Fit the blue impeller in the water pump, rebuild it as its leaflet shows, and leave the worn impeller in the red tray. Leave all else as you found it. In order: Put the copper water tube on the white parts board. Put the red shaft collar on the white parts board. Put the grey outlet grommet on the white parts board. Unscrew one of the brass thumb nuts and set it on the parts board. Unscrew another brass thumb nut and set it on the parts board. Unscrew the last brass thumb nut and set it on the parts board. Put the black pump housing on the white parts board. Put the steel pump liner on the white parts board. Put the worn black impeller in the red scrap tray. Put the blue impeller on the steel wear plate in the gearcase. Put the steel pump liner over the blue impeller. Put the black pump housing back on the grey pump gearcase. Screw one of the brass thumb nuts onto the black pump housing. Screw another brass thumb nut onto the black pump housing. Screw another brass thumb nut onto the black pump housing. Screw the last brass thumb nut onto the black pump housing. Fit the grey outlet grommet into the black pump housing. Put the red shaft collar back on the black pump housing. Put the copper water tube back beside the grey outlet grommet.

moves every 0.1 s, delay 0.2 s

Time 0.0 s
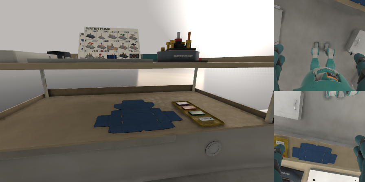C514 R530449315499600501408500460126t500425646i512574647m488574647e596428308 L451446301499600500592501540126t500575645i512426647m488426647e404422256 E477514

hold
R500498500 L500498500
R500493499e500493498 L500492499e501492498
R500486499e501485497 L501485499e501485497
R500480499501500500500e501480497 L501480499501500500500e502479496
R501476499e500479497 L500476499e503478497
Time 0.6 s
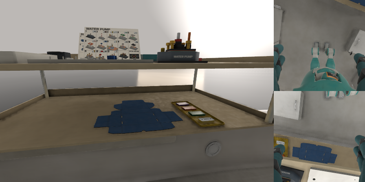C515 R529445319499600501408499460126t500425646i512574647m488574647e594425312 L450442304499600500592501540126t500575645i512426647m488426647e403419259 E477514

R501473499e499478497 L500473499e505477497
R500475499e499479498 L501475499e505477497
R500477499501500500500e500478497 L501477499501500501500e504478497
R500478500e501478496 L500478500e503478496
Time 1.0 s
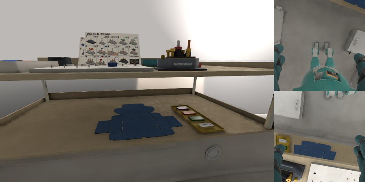C514 R528440309499600501409500459126t500425646i512574647m488574647e592420302 L449436294499600500591500541126t500575645i512426647m488426647e404414247 E477514

R501479500e501479497 L500478500e503479496
R501479499e501479497 L500479499e503478496
R500477499500500501500e501478496 L501478499e504478495
R500478499e500479496 L501479499e504478495
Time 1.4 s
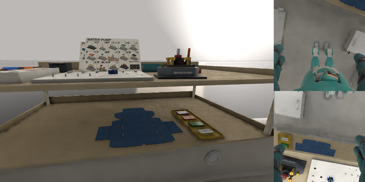C514 R529440312499600502408500461126t500425646i512574647m488574647e594420302 L450436299499600501592501539126t500575645i512426647m488426647e406414251 E477514

R500480499e500480496 L500479500e504479495
R500480500e500479495 L500480500e505480494
R500482501e500481495 L500482500e506481494
R500485501e499483496 L499485502e506483494
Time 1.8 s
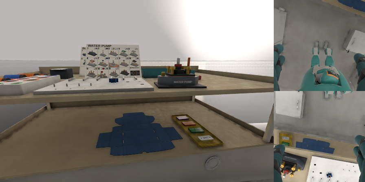C514 R530442310498600502409499460126t500425646i512574647m488574647e594424301 L451438296499600501591501541126t500575645i512426647m488426647e409417246 E477514

R499489502500500499500e500482493 L499490503e507483492
R498496504499500499500e500487494 L499497504499500499500e505490495
R499503504e499498500 L498504504498500499500
R499503503499500500500 L498504503
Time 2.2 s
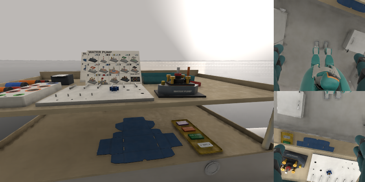C514 R530448310499600502408500460126t500425646i512574647m488574647e594427296 L451445295499600501592501540126t500575645i512426647m488426647e412421242 E477514

hold
hold
hold
E497502
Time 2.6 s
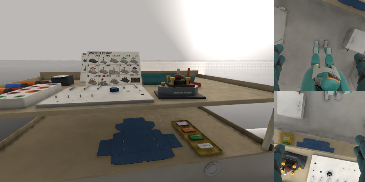C515 R528451309499600500408499461126t500425646i512574647m488574647e593429295 L449448295500600499592501540126t500575645i512426647m488426647e411423242 E477514

E487510
E478517
E479516
hold
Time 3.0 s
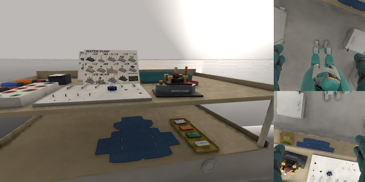C515 R532454308499600501409499459126t500425646i512574647m488574647e597432294 L453451292499600499591501541126t500575645i512426647m488426647e416426238 E474516

hold
hold
hold
hold
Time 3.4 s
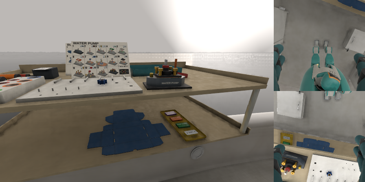C518 R522450313499600501412499452126t500425646i512574647m488574647e588428304 L445446292499600500588501548126t500575645i512426647m488426647e411422235 E471518

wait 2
B503499500
B510495500
B520491501
B529487501
R500502504 B537484501
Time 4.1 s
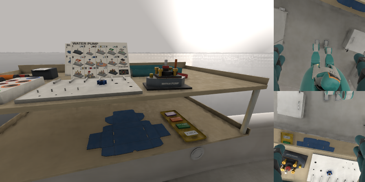C518 R520455316499600501412500452126t500425646i512574647m488574647e585434309 L443452294499600500587501548126t500575645i512426647m488426647e409428238 E471518

B544481501
B550478501
B555476502
R500501503 B558474502
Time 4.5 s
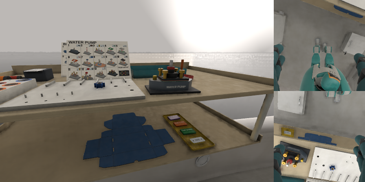C517 R521450318499600501412500453126t500425646i512574647m488574647e586428309 L443446297499600500588501547126t500575645i512426647m488426647e409422241 E471518

B560473502
B560473501
B560474501
B558475502
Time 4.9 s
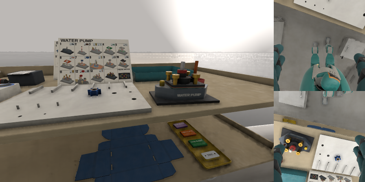C519 R520451313499600501412499452126t500425646i512574647m488574647e586429301 L443448291499600500587501549126t500575645i512426647m488426647e410423230 E471518

B554476502
B549478501
B543481501
B536484501
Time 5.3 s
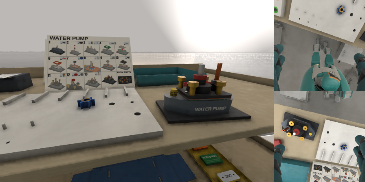C518 R522449318499600500412499452126t500425646i512574647m488574647e588427309 L445446296499600499587501549126t500575645i512426647m488426647e412421238 E471518

B527488501
B519491501
B510495500
hold
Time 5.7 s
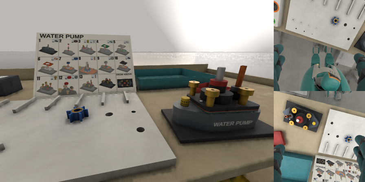C518 R524447309499600500411499454126t500425646i512574647m488574647e590425297 L446443289499600499589501546126t500575645i512426647m488426647e412419231 E471518

hold
hold
hold
hold
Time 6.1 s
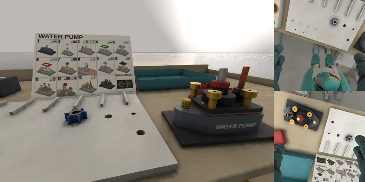C518 R519451311499600501412499452126t500425646i512574647m488574647e585429303 L442447289499600500587501549126t500575645i512426647m488426647e409423232 E471518

hold
hold
hold
R500501500500501500500 L500500500
